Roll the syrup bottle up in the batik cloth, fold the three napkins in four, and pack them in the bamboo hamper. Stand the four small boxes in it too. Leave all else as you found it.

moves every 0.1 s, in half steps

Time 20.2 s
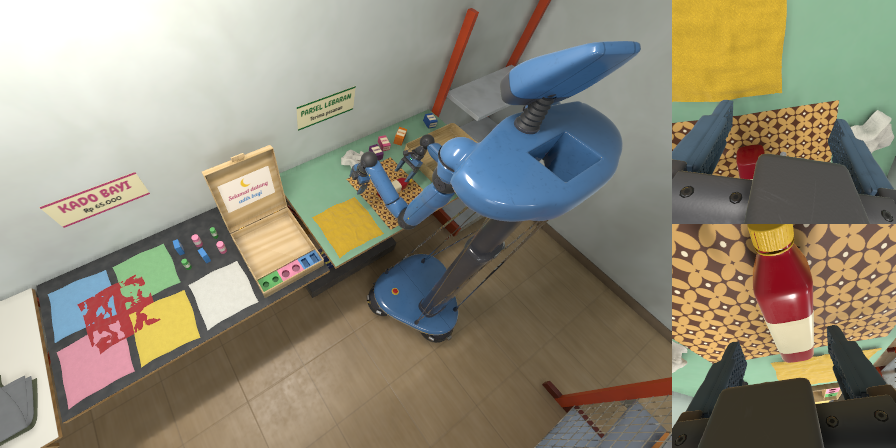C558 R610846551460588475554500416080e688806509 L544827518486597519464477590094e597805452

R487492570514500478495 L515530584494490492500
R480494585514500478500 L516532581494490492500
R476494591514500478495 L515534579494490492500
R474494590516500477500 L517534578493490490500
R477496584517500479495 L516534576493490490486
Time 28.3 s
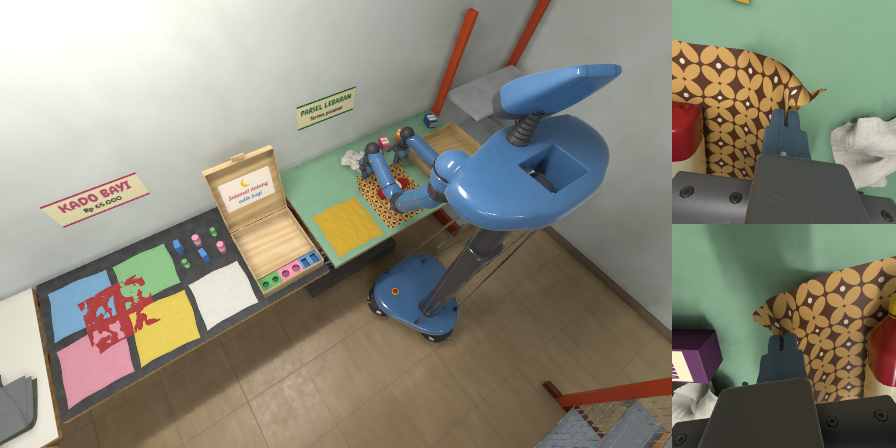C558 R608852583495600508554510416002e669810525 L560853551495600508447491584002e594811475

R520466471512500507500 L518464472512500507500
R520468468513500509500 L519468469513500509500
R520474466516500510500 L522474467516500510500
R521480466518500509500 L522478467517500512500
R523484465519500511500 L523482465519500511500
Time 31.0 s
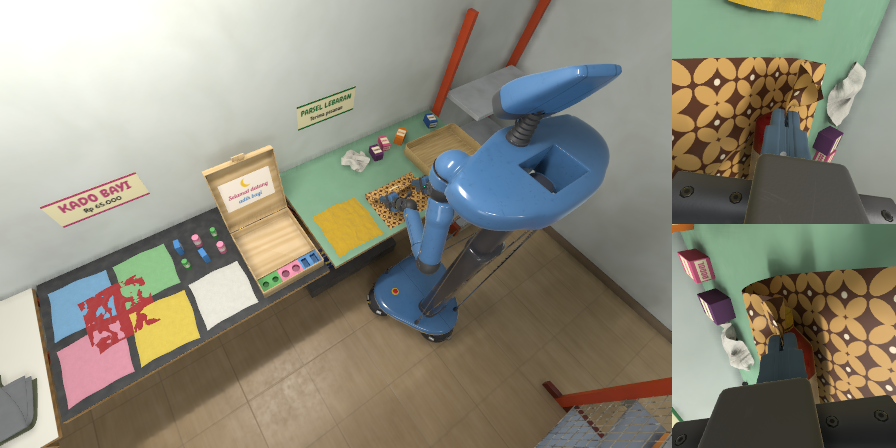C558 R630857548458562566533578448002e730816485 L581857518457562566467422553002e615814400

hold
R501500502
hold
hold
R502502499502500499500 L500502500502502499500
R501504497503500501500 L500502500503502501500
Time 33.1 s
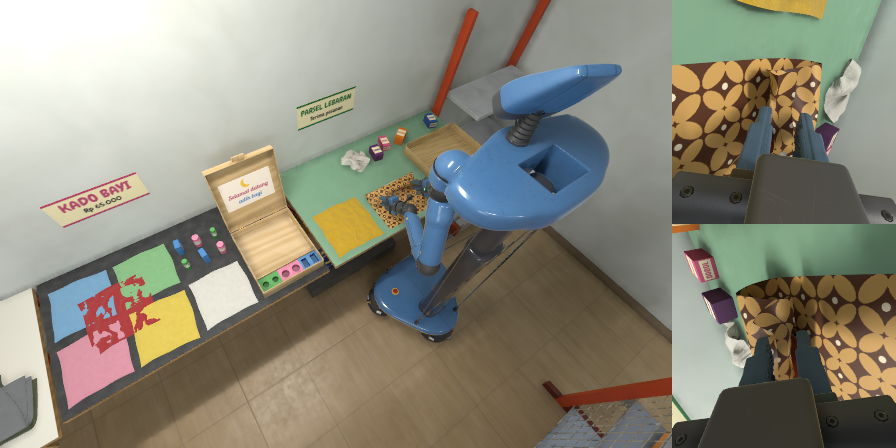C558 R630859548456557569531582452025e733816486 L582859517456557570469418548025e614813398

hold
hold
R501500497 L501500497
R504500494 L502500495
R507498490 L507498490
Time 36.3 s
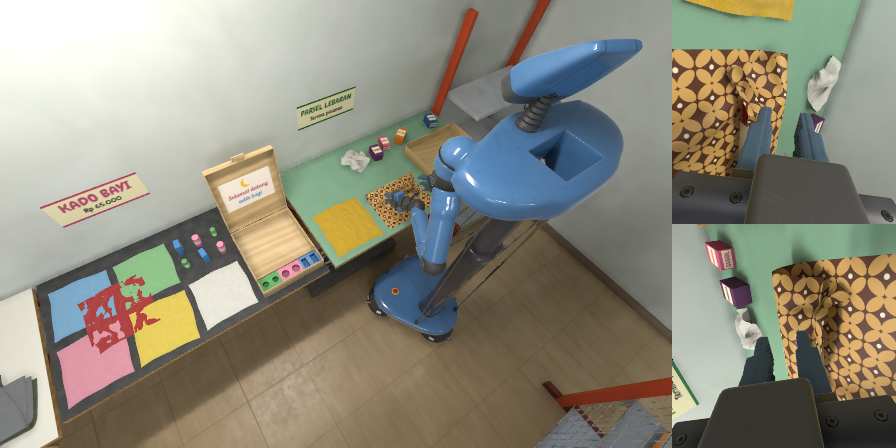C558 R634841540456561567537580452025e739798489 L584840508457560567469420551025e612793389

R477494508494482478511 L451482499487498500500
R472492511493478477500 L443480496484498499500
R473492513493478475505 L439478493484496499500
R472496511493478475500 L439476493485496501500
R471498509493476475505 L440478490483498501500
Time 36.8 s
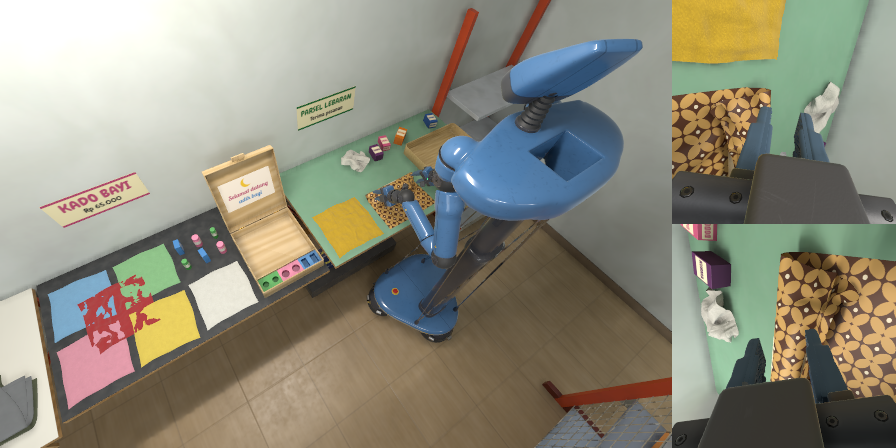C558 R627839543460574554563565458046e727802486 L568834507455569557467428561025e626797399

R473498508492476473500 L439476489482498500500
R474498510492476473505 L440476486482496500500
R476500509493478475500 L442476485482496500500
R477500507494478474505 L444476484482496500500
R476500505494478474500 L445474482482496500500
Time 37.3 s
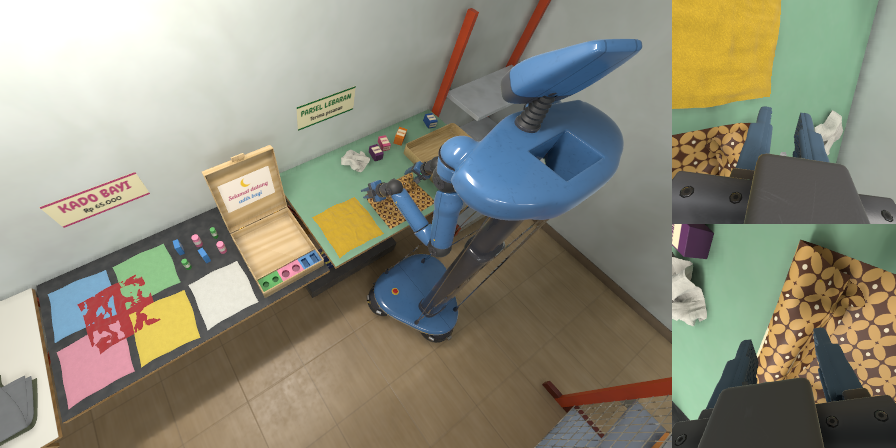C558 R620839545470586540585544470056e711806490 L552827503454578544465439571025e627803415

R476500505492478473505 L448474478483496501506
R478502504493476475500 L449474475486496502500
R478502506493476477504 L448474474486498502516
R478502504491474480500 L448472474486498504500
R475504503491470485504 L449472475487498506526
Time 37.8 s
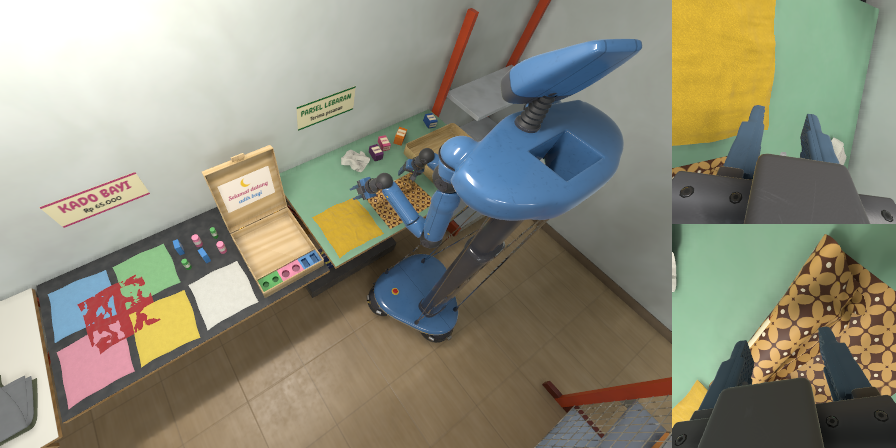C558 R614840546481594529596524487065e695806497 L539821497452581533464448577037e620806427

R476508500491468486500 L448472474490496507500
R476510500491468486503 L448470474490496507510
R478510501490470487500 L449470471487498506500
R478512499490470489504 L449470471487498506511
R478516499490468489500 L449470471490498507500
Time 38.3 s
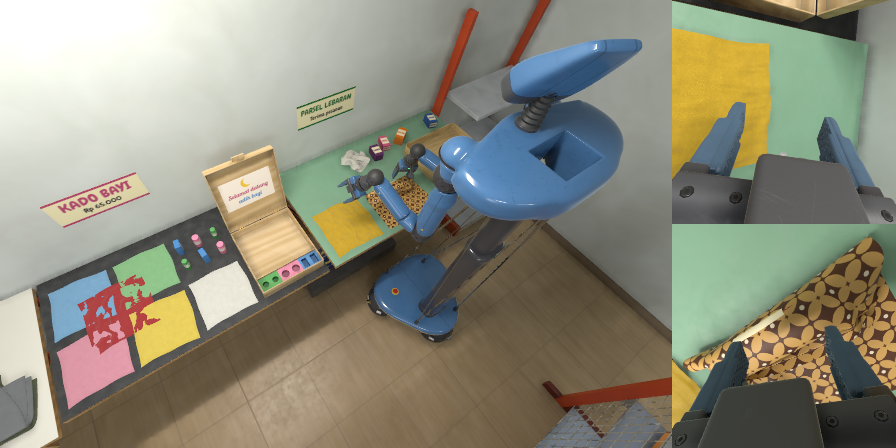C558 R607843547487598514598511518076e685805503 L523812489446581522466454582071e611806436

R478518499491468486504 L450468468490498507510
R479520497491468486500 L452468467490498507500
R479520497491470486504 L452468467487496506508
R479520497492472488500 L454470468489496505500
R483520497491474491500 L460472470492498506504
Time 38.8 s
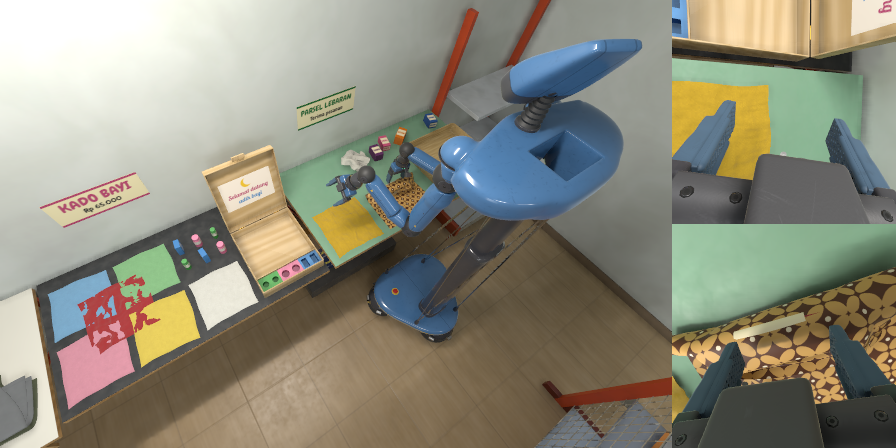C558 R601849546497600503589502545084e675801508 L510804480441580513466461586093e601806442

R488516497494478492500 L468478475492500506500
R492510497495484494500 L478484482
L489490490498498501500
R500500500
hold
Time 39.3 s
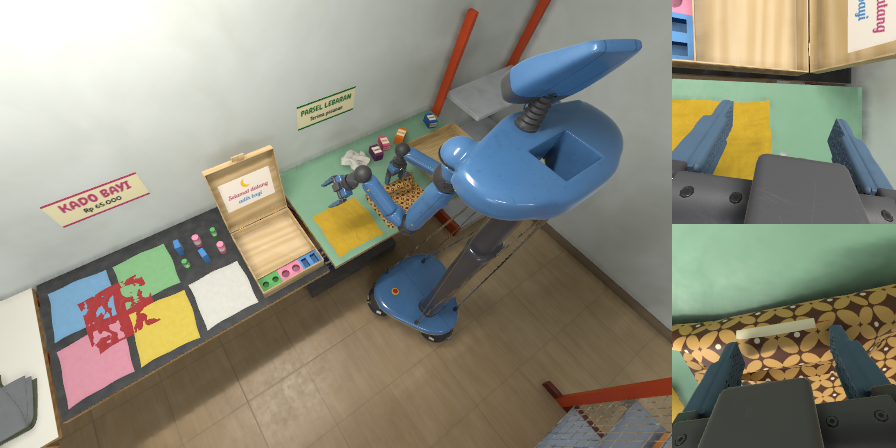C558 R600851546500600499585500553084e671799510 L506801477440579510466463587093e597805443

hold
R500500500
R500504500
R500510500
R500510500
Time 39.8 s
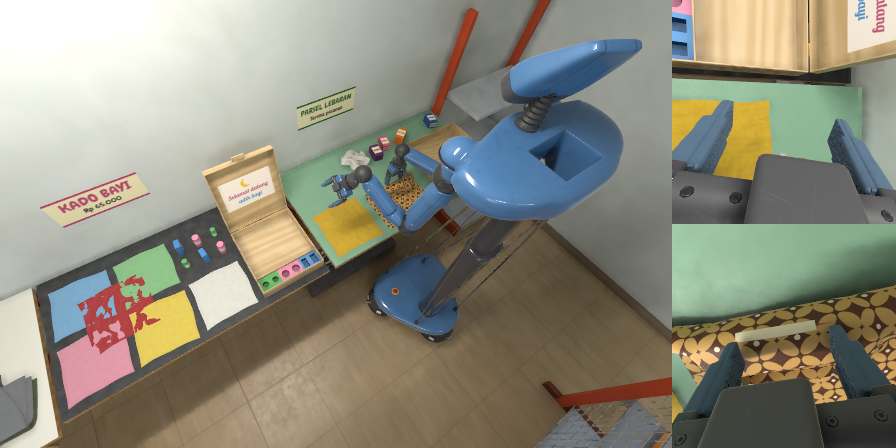C558 R600852546500600499585500553084e671800510 L506801477440579510466463587093e597805443

R500508500
R502508499
R502508499
hold
R500504500
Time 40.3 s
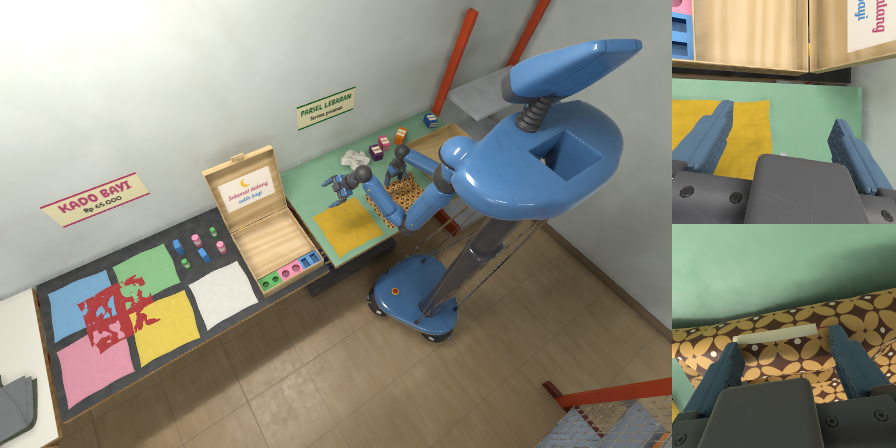C558 R600854546500600500585500553084e671800510 L506801477439579510466463587093e597805443

hold
hold
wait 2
R500502500
R503502496
R505502491
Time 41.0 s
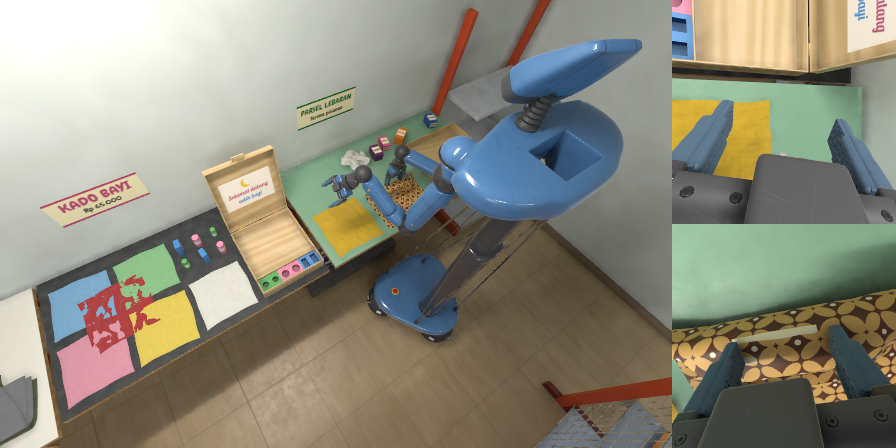C558 R600855545500600500585500553084e671800510 L506801477439579510466463587093e597805443

R507502488
R509500487
R511500486
R510502484
R508500485
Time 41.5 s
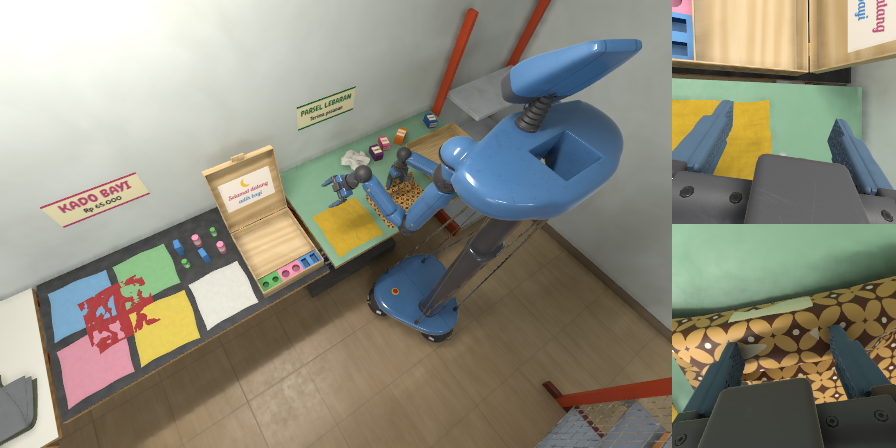C558 R602855542500600500585500553084e674801508 L506801477440579510466463587093e597805443

R509500487
R509502487
R508502485
R507502488
hold
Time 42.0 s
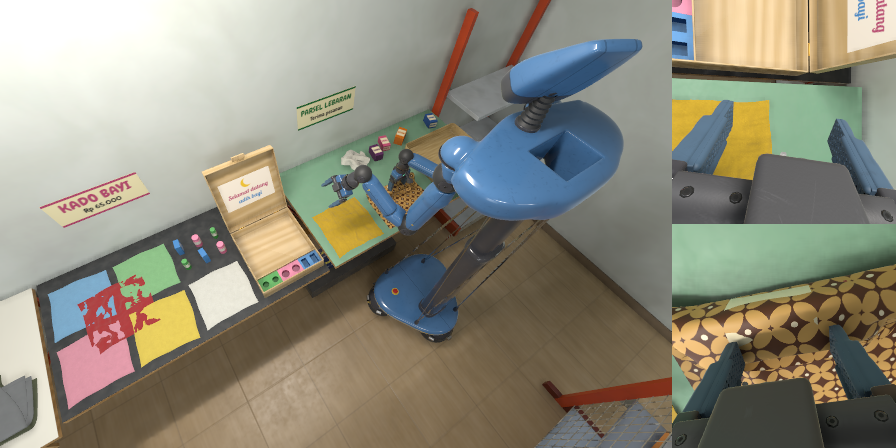C558 R604855539500600500585500553084e677802506 L506801477439579511466463587093e597805443

hold
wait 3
R503502496
R506502493
R507504490
R507504490
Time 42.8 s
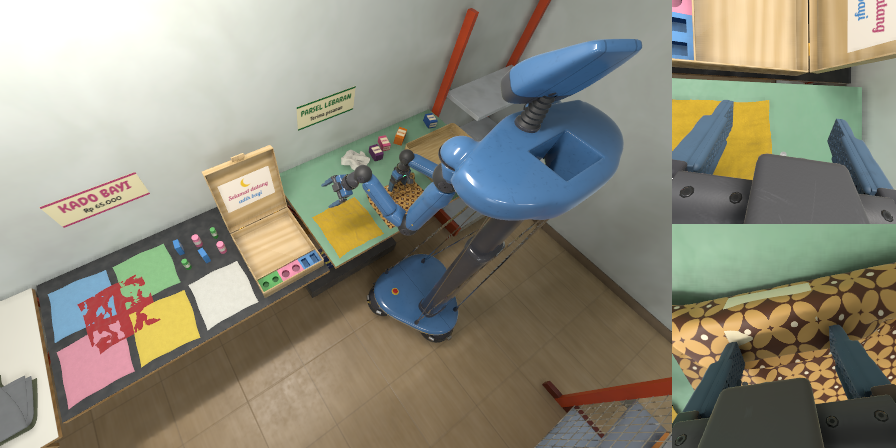C558 R605855538500600500585500553084e678803505 L506801477440579510466463587093e597805443

R508504489
R508504489
R508504489
R507504488
R507504490
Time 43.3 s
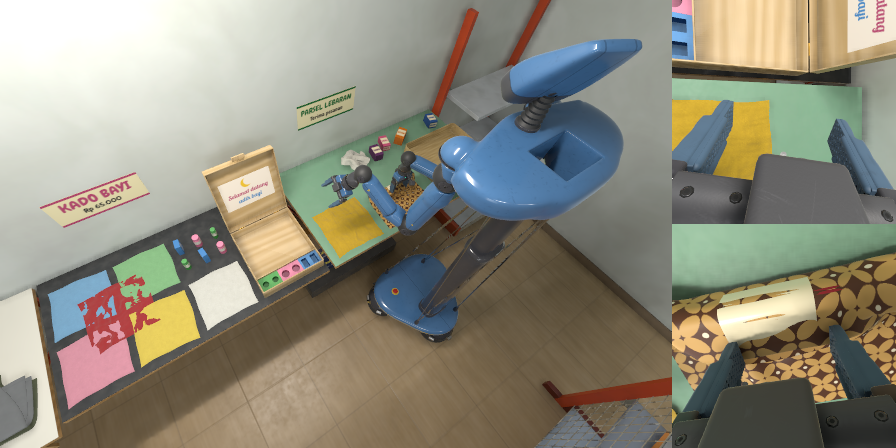C558 R606855535500600500585500553084e680803504 L506801477439579510466463587093e597805443

hold
hold
hold
hold
hold
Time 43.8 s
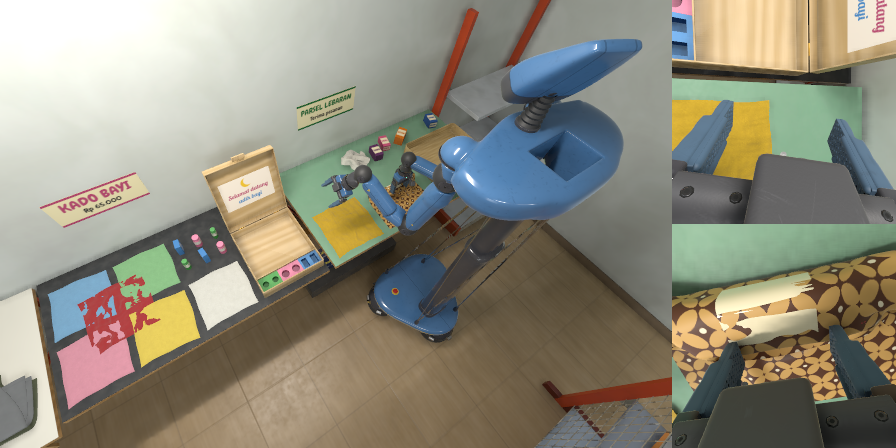C558 R607855534500600500585500553084e680803503 L506801477439579511466463587093e597805443

hold
R501502497
R504502494
R507504490
R507504488
R509504487
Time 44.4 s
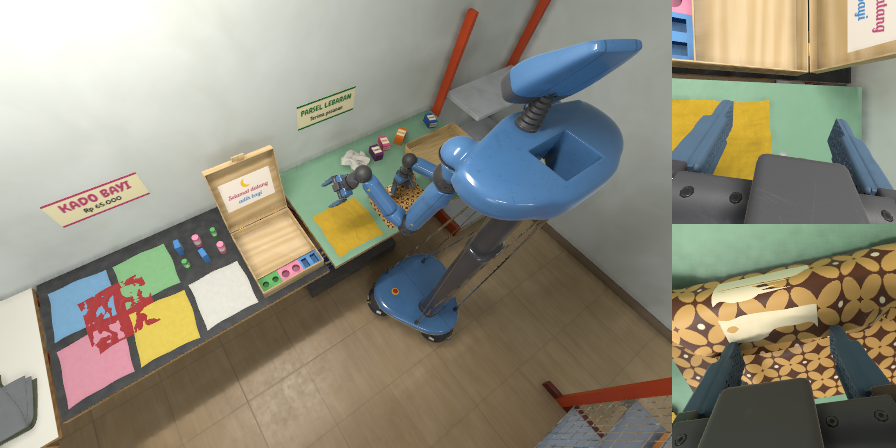C558 R608856532500600500585500553084e682804503 L506801477439579510466463587093e597805443

R508504489
R508502489
R507502488
R507504488
R506504489
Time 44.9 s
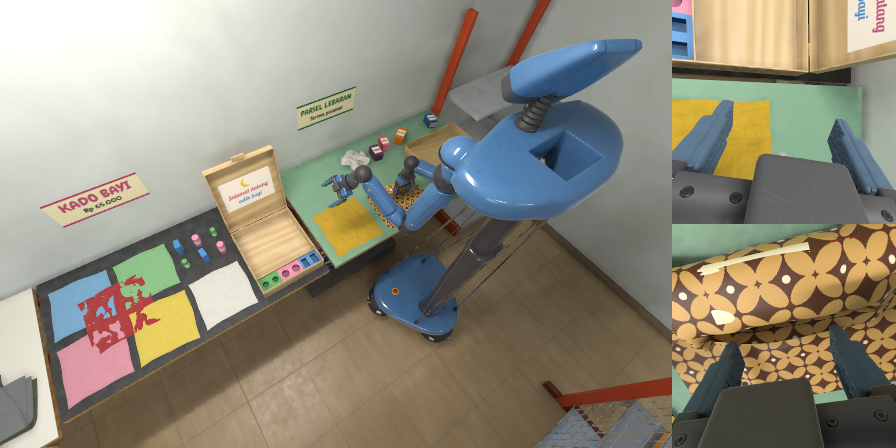C558 R610857529500600500585500553084e684805501 L506801477440579510466463587093e597805443

R506506489
R507508488
R507508490
R505504496
hold
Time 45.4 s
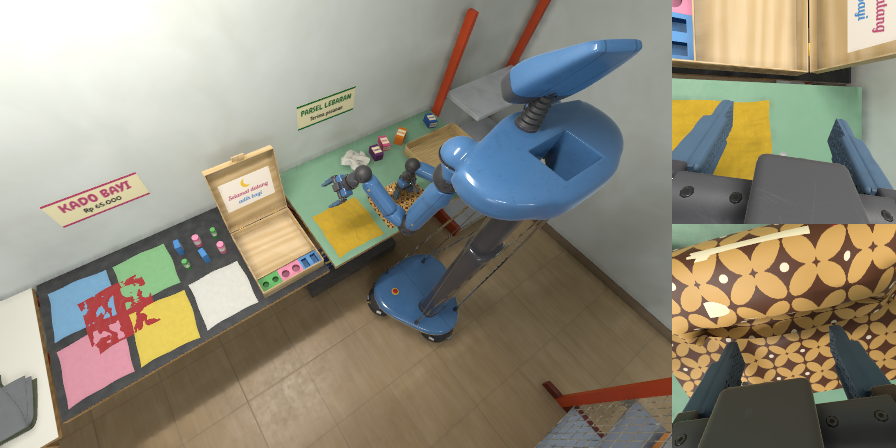C558 R612858527500600500585500553084e687805500 L506801477439579511466463587093e597805443

hold
hold
hold
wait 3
R500484500503494501503
R499468498505488502510
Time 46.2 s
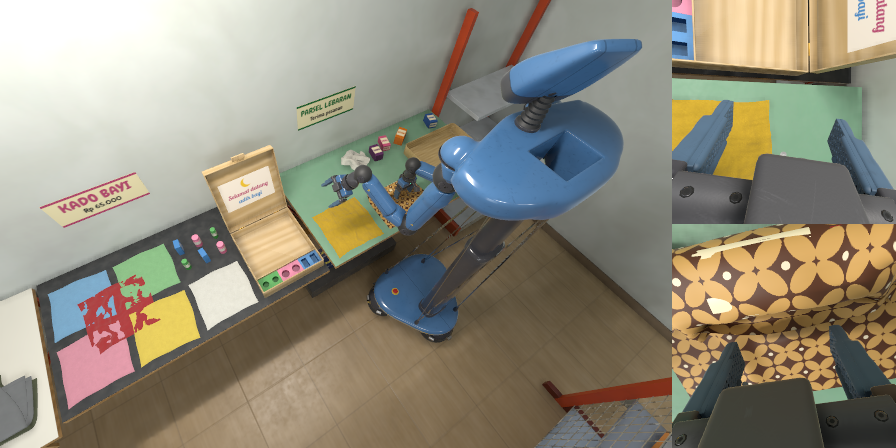C558 R611856527499600501583500556084e687805500 L506801477440579510466463587093e597805443

R499456498508484503500
R500454500511478504500
R501468502506472504500
R499488503502466499500
R495500504499464498500
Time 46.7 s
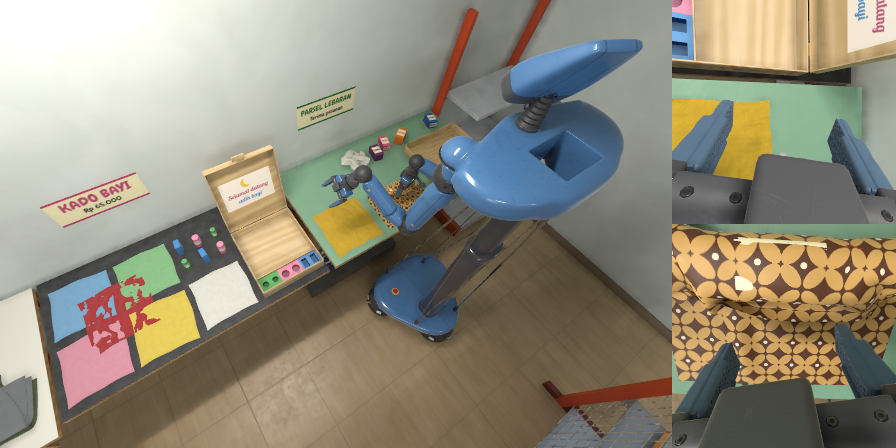C558 R611848527497600506566498575094e688805499 L506801477439579511466463587093e597805443

R494502507499464498500
R495500509499464498500
R493500510499464498500
R492500511499464498500
R490498511499464498500
